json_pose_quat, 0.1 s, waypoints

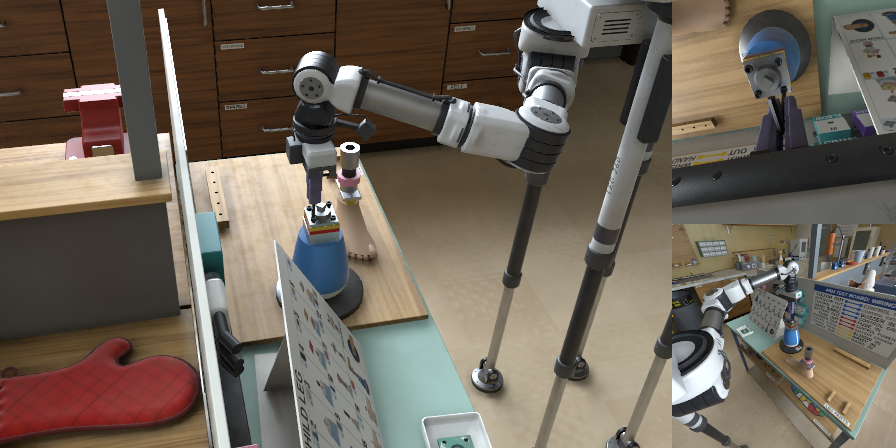R 755 205 1063, 0 0 -100, -3 100 0, 4. Base. Camera 988 1281 1865, -19 -76 -62, -97 23 3
{"arm": {"position": [0.755, 0.205, 1.063], "rotation": [0.002, -0.013, 1.000, -0.001], "gripper": 0.004}, "base": [0.000, 0.000, 0.000]}

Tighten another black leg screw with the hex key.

{"arm": {"position": [0.755, 0.204, 1.071], "rotation": [0.001, -0.135, 0.991, -0.007], "gripper": 0.000}}
